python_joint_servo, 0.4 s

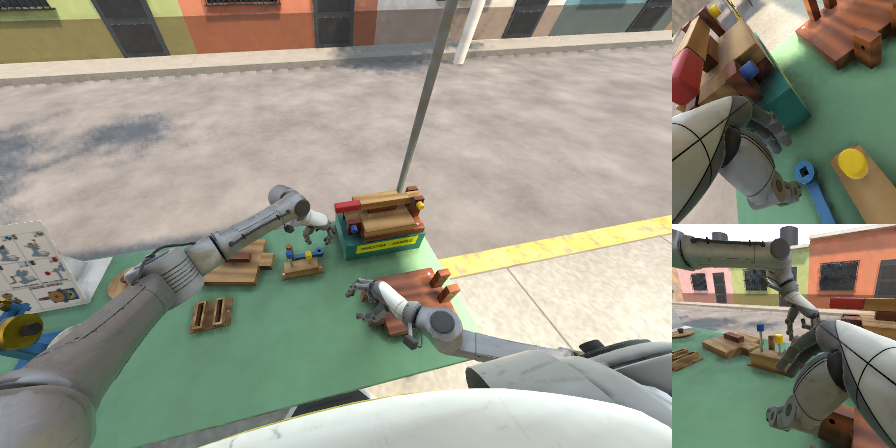R joints -7 56 -54 118 -67 -14 139, 363 -122 122, 17 67 -72, 93 13 34, 46, tips 13 19 134, 26 82 135, 7 82 136, -11 43 71. L joints 53 17 -59 74 72 -62 -34, 636 -52 85, -2 10 -99, -2 99 10, 45, tips 14 -20 134, 26 -82 135, 7 -81 135, -11 -43 71. Torso joints 823. Base. Head -12 49. Camera 132 -18 759, 64 -13 -75, -20 -98 0
right.servo_j([-0.128, 0.983, -0.935, 2.065, -1.173, -0.240, 2.418])
right.gripper.move(0.046)
right.move_thumb(0.013, 0.019, 0.134)
right.move_index(0.026, 0.082, 0.135)
right.move_middle(0.007, 0.082, 0.136)
right.move_ring(-0.011, 0.043, 0.071)
left.servo_j([0.933, 0.300, -1.033, 1.291, 1.250, -1.087, -0.591])
left.gripper.move(0.045)
left.move_thumb(0.014, -0.020, 0.134)
left.move_index(0.026, -0.082, 0.135)
left.move_middle(0.007, -0.081, 0.135)
left.move_ring(-0.011, -0.043, 0.071)
torso.move(0.823)
base.move(0.000, 0.000, 0.000)
head.move(-0.201, 0.852)

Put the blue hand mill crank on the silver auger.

right.servo_j([-0.128, 0.983, -0.934, 2.064, -1.173, -0.239, 2.419])
right.move_thumb(0.014, 0.020, 0.134)
right.move_ring(-0.011, 0.044, 0.071)
left.servo_j([0.938, 0.270, -1.054, 1.239, 1.238, -1.075, -0.630])
left.gripper.move(0.046)
left.move_thumb(0.014, -0.019, 0.134)
left.move_middle(0.006, -0.082, 0.135)
head.move(-0.200, 0.853)
